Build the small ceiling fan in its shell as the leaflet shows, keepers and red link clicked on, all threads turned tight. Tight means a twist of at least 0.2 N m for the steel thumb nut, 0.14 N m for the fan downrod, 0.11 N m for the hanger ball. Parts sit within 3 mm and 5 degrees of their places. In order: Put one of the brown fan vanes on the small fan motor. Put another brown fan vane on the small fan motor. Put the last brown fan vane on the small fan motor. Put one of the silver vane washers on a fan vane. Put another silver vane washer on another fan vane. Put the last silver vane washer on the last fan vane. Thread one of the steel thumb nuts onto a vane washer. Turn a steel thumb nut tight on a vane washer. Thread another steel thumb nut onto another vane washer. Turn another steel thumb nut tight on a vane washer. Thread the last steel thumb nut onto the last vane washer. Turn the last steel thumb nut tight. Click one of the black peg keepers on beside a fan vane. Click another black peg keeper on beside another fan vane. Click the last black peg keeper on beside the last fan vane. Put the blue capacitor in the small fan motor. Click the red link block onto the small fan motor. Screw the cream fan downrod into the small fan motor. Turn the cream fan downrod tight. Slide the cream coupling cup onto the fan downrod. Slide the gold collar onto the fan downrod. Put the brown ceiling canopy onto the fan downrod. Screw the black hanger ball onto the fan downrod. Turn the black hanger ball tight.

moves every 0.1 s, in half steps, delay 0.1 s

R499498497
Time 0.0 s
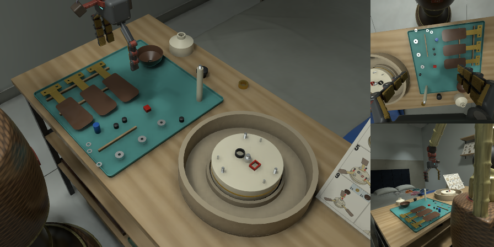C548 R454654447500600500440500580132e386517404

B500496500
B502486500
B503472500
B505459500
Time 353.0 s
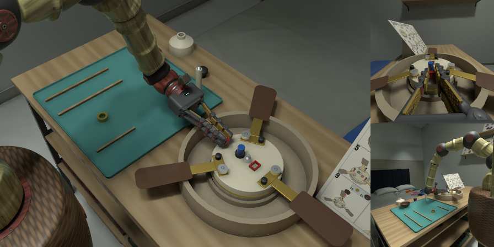C548 R521696412567521429427500432017e448587423

hold
hold
hold
R499500497
hold
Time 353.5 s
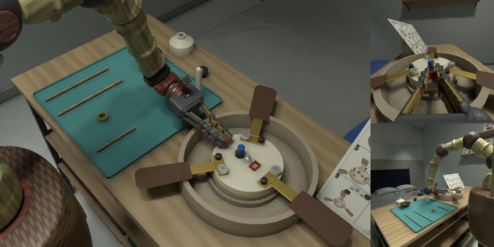C548 R521697412567520429427500432017e449588423

hold
R499502497502500501513
hold
hold
hold
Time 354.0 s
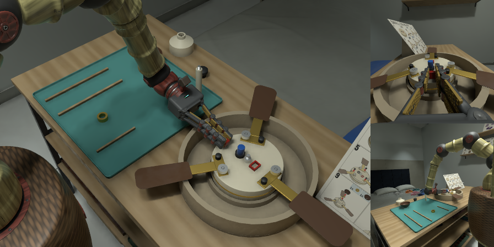C548 R521697412567520429427500432017e449589423

hold
hold
R498498495
hold
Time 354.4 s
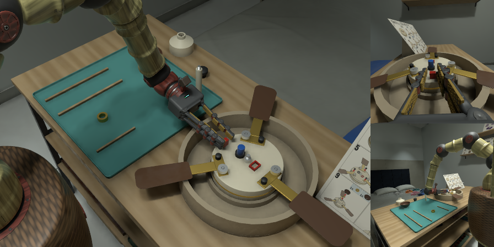C548 R522697412567520429427500432029e449589423

hold
hold
R495478502502500501500
R491460505505500504500
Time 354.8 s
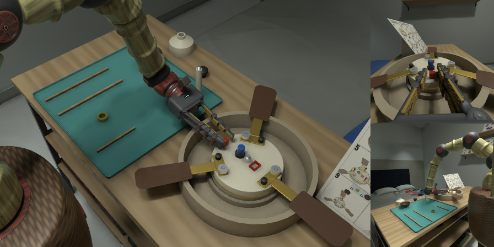C548 R521697412567521429427500432029e449588423

R494460504517500516500
R500480496529500528500
R506490492537500534500
R507494490540500537500
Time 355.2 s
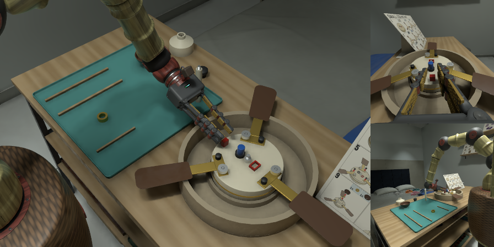C548 R521692413563539433427500431030e447575418

R506494492540500539500
R505492493540500539500
R503494493540502539500
R503492493540502537500
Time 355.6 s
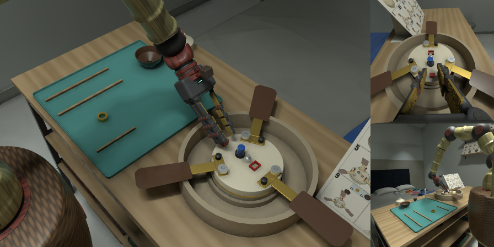C548 R522691412548571449427500431030e448557404

R503494493540500537500
R503492493540500537500
R504492491540500539500
R505492493540500539500
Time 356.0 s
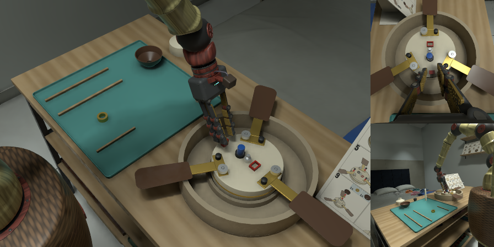C548 R522690411526592472427500432030e452545390

R505494493536500533500
R502494495531500529500
R498496495521500522500
R497498497515500515500
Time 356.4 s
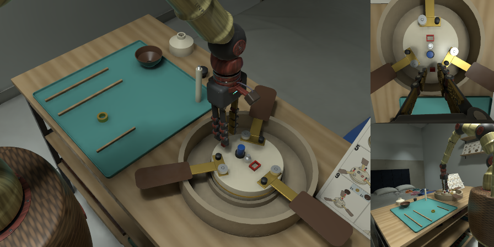C548 R524689410505600495427500432030e458541380

hold
hold
hold
hold
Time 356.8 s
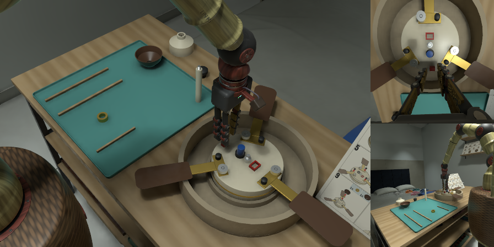C548 R524689410500600500427500432030e461541377

hold
R496498498
hold
hold
R498496499
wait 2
R502488495
R506484492
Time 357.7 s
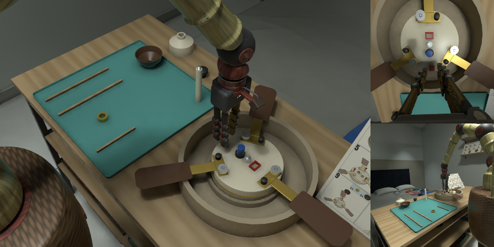C548 R523689410500600500427500432030e461541377

R506492492
R502508496
R499510497
hold
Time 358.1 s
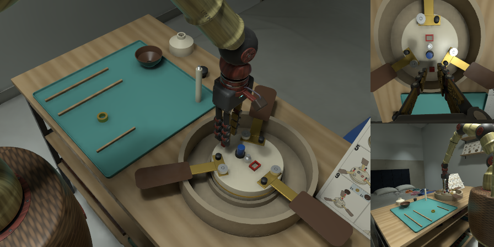C548 R524689409500600500427500432030e461541377

hold
hold
hold
hold
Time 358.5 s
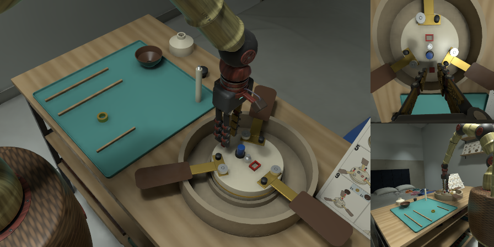C548 R524690409500600500427500432030e461542377

hold
hold
R497504503
R494512504
R495520502
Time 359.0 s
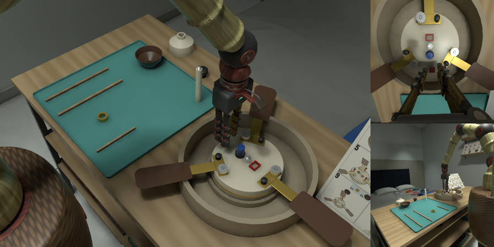C548 R524690409500600500427500432030e461542377

R497522501
R498520499
R500514500
R499506497
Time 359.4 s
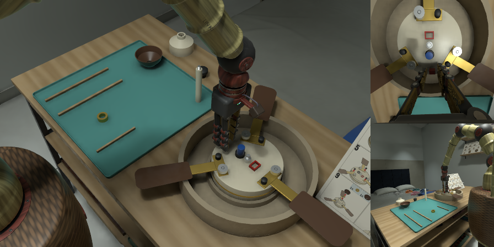C548 R524695410500600500427500432030e463545378

hold
hold
hold
R498498499500500500470
hold
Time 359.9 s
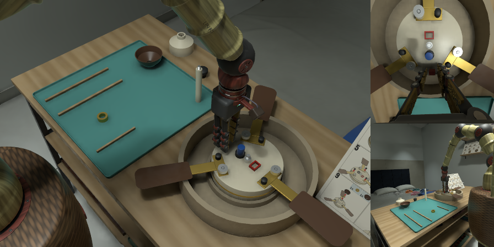C548 R524696409500600500427500432030e464545378

hold
hold
hold
hold
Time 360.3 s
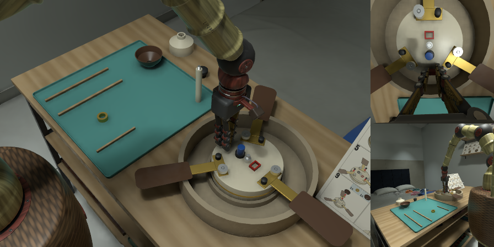C548 R524696410500600500427500432018e464545379

hold
hold
hold
hold
R498470499
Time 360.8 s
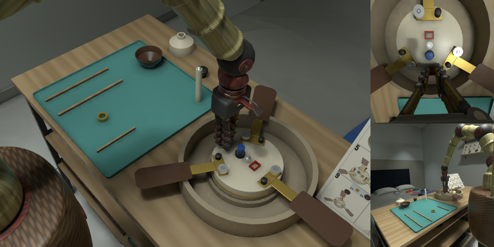C548 R524696410500600500427500432017e464545379

R502444495
R525428472500502500500
R551436444
R578458423502504501500
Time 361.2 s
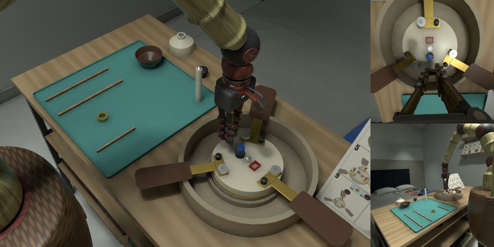C548 R527686406500600500426500432017e461541376

R584488414500504500500
R564524434
R534546463
R510550487
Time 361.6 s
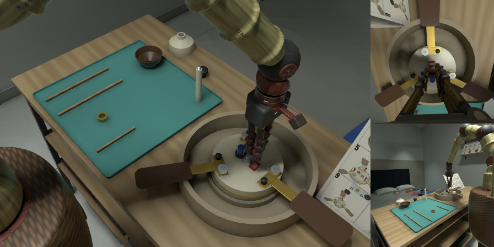C548 R542686392499600500425500434017e468543367

R499536497
R496518500
hold
R498498499
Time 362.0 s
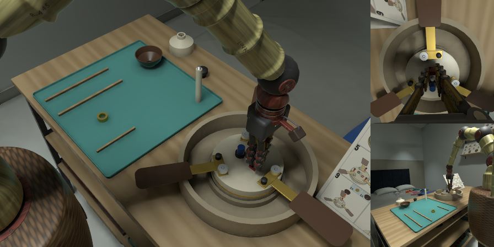C548 R542693391500600500425500434017e472548368

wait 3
R497496501
hold
R497496501
hold
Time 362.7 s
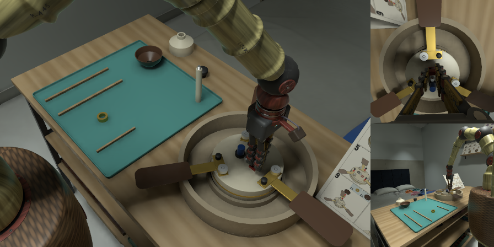C548 R542693391500600500425500434017e472548368

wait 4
R497496501500502500500
R497498503
R497500503
R497502501
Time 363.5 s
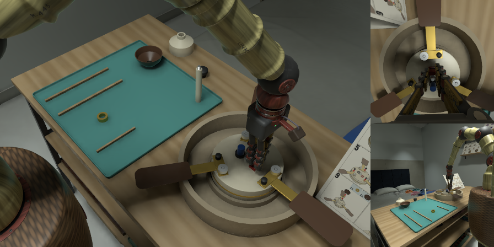C548 R542693391500600500424500434017e472548368

R498502499
R498504499
R498506499
R498506499
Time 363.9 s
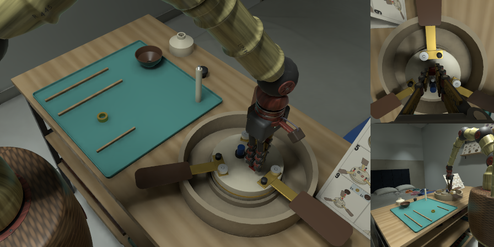C548 R542694391500600500424500434017e472549368

R498504499
hold
hold
R498508499
R498512499
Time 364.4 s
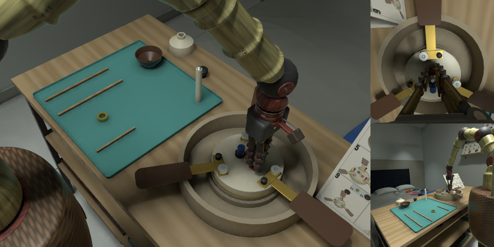C548 R542695391500600500424500434017e473549368

R498516499
R498516499
R498512499
hold
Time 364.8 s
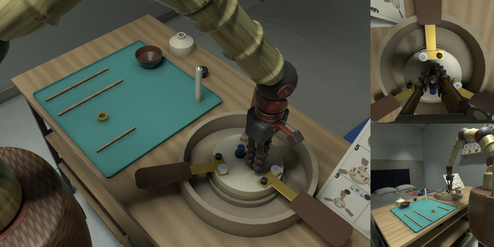C548 R542696391500600500425500434017e474550369

hold
R498506499
R498502499
R498500499
hold
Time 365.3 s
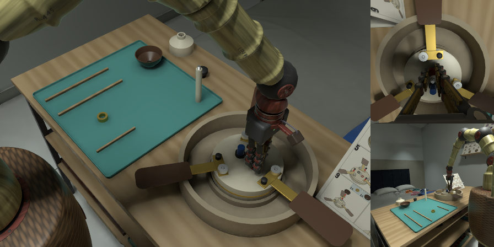C548 R542696391500600500425500434017e474550369

R498498499
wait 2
R498496499
R498494499
hold
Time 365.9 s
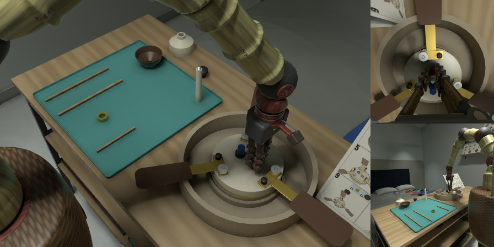C548 R542696391500600500425500434017e473550369

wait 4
R498494499500500500511
hold
hold
hold
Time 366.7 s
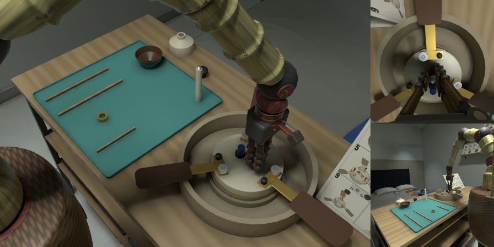C548 R542696391500600500425500434017e473550368

hold
hold
hold
hold
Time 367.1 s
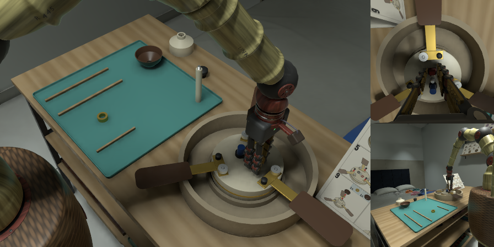C548 R542696391500600500424500434028e473550368

R497496501
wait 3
R497474501500500500506
R494452508
R480440539501500498500
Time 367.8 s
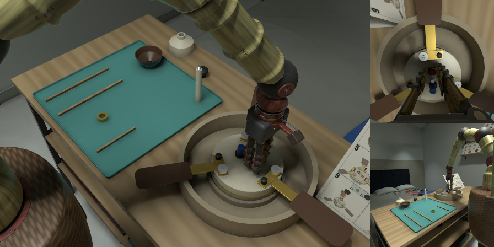C548 R542695391499600500424499434028e473549368

R461446574
R450456603
R447466614500498500500
R445474616
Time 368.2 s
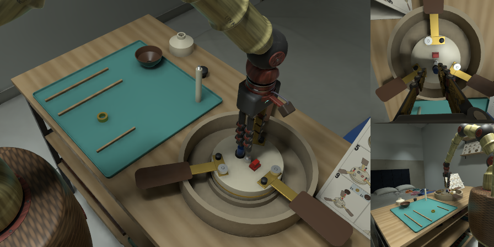C548 R536684404501600500424500434034e465543373

R445474616
R445472616
R443472615502498501500
R446472614
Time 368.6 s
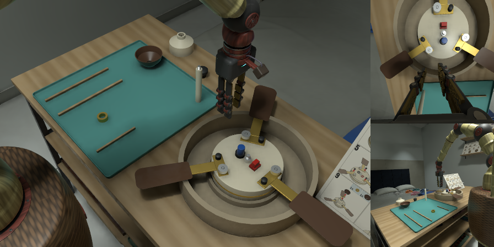C548 R525679429501600499425500434034e458541384

R446472614
R448472613
R448474608501498503500
R455476598
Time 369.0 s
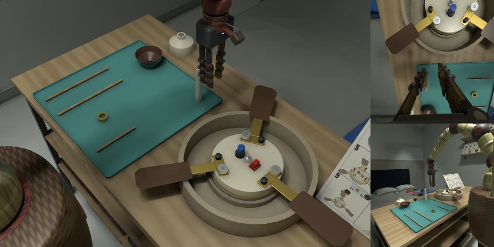C548 R514674453501600499426500433034e451542395

R463484580
R476500549
R489514519
R498514499
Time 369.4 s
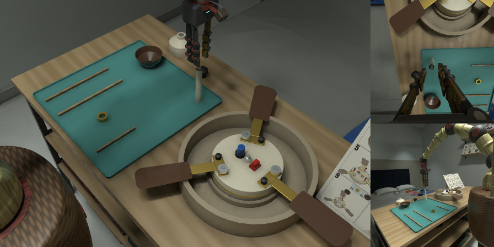C548 R507671470500600499426499433034e448545403

hold
hold
hold
hold
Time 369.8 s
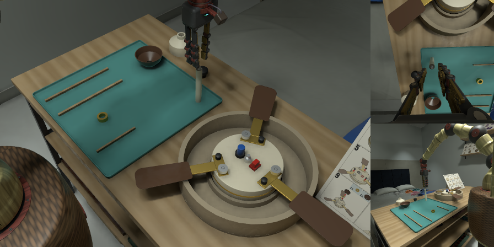C548 R507674471500600500426500433034e448546404

hold
R502496496
R502496495
hold
hold
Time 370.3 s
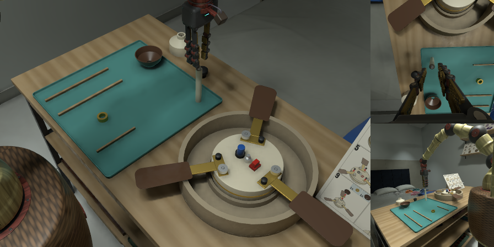C548 R507674471500600500426500433034e448546404

hold
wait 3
R499514497
R501532498
R501546498
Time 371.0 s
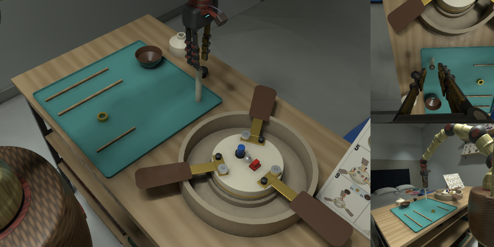C548 R507676470500600500426500433034e449546404

R501546498
R499540497
R500530496
R499512497
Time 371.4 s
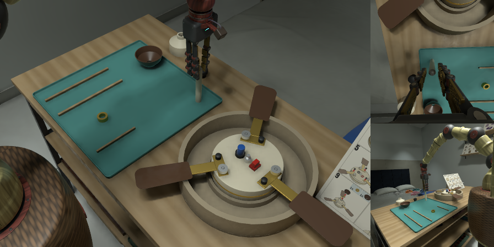C548 R507686471499600499426499433034e451552407

hold
R499496497
hold
R501496498500500500466
R501496498
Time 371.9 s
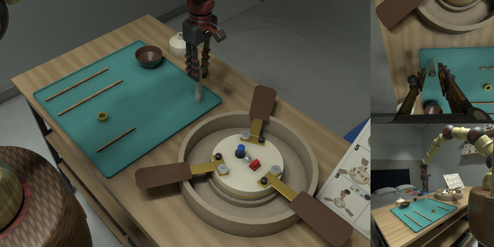C548 R507687471500600500426500433034e452553407

hold
hold
hold
hold
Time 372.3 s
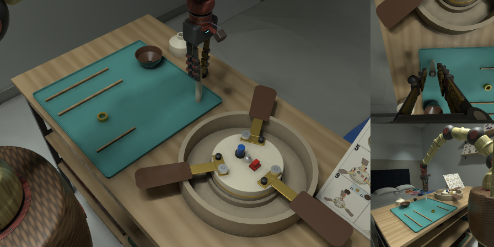C548 R507687471500600500426499433026e452553408

hold
hold
hold
hold
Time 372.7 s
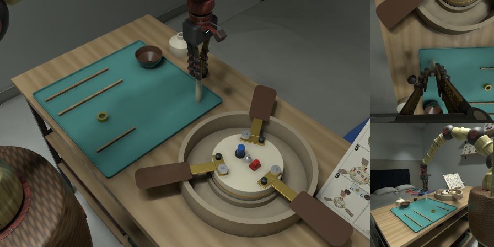C548 R507687471500600500426500433018e452553408

R500470496
R501444492501498498500
R513418466503488499500
R523416434500476500500
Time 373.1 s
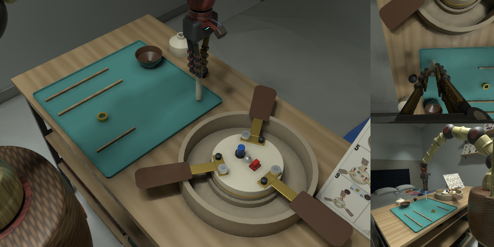C548 R507682470500600500426500432018e450550406

R537434407499468502500
R545458393499464502500
R547476388499460502500
R547474388498460499500
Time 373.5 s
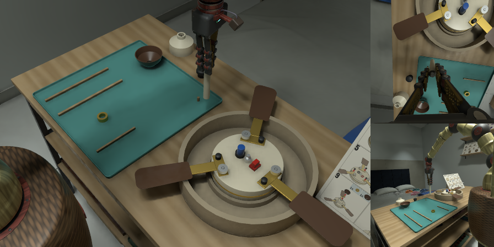C548 R514669454500600501442500419018e450540394

R543472388499460497500
R543470388499460497500
R546472387498460499500
R546474387498460499500
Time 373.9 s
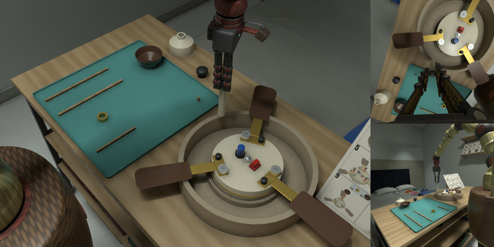C548 R523664431500600501467501405018e451534381

R547474388498460499500
R544474390498460499500
R539486401498464499500
R531500420498470499500
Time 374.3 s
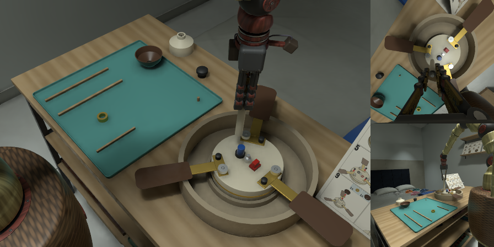C548 R533660408500600501496501400018e453531370

R519516452498482499500
R506526481
R496520498
hold
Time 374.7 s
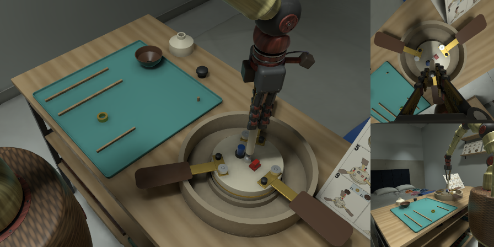C548 R538663397500600500510500401018e456533366

R497494501
hold
hold
hold
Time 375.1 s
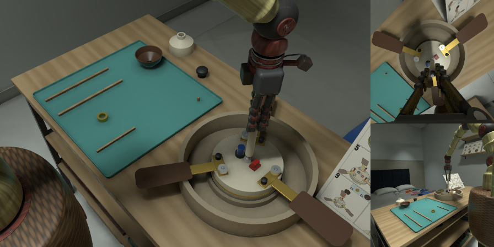C548 R537664397500600500510500400018e457533366

R497496501
R497496503
hold
hold
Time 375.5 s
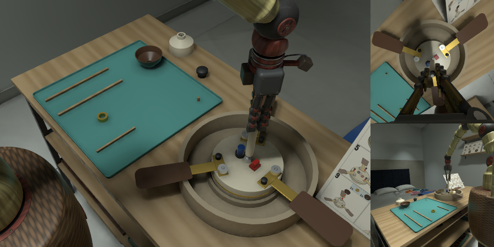C548 R537664397500600500510500400018e457533366

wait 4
R496498498
R497500497
R497500497
R496500498
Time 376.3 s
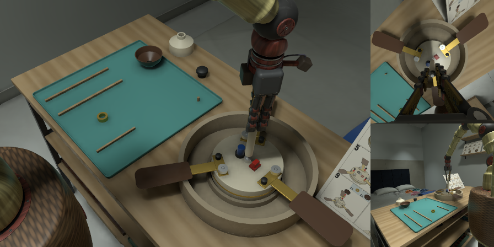C548 R537664397500600500510500400018e457533366

R496502498
R498504499
R498506499
R497506501
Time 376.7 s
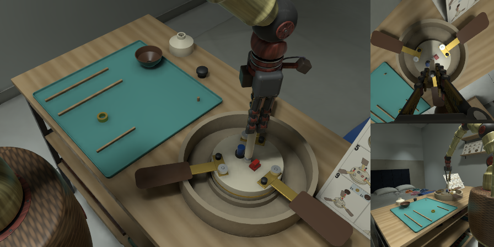C548 R537665397500600500510500400018e457534366

hold
R496500498
hold
hold
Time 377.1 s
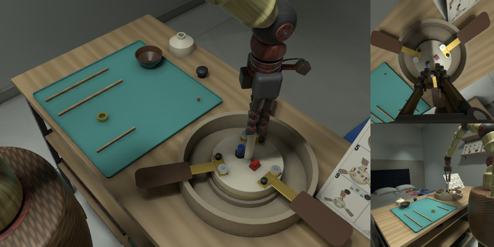C548 R537667397500600500510500400018e458534367

R496498498500548500500
R496498498500598500500
R496498498500622500500
R496498498502624501500
